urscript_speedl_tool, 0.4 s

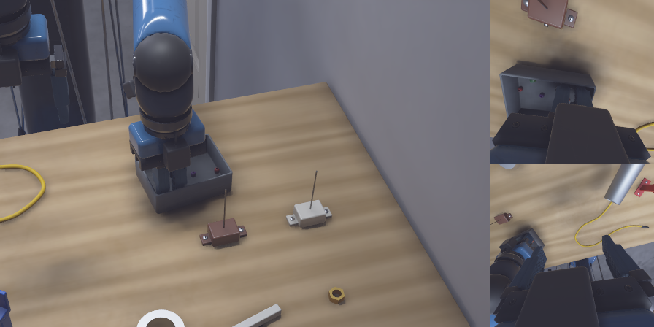R -235 663 711, 0 100 0, -98 0 -20, 94. L -64 885 796, 3 100 -8, -91 0 -41, 13. Camera 905, 4 72 69, 100 -5 0

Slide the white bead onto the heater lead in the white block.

speedl(in_tool([0.000, 0.000, 0.000, 0.00, 0.00, 0.00]), a=5) # right
rq_move(0) # right
speedl(in_tool([0.000, 0.000, 0.007, 0.00, 0.00, 0.00]), a=5) # left
rq_move(228) # left
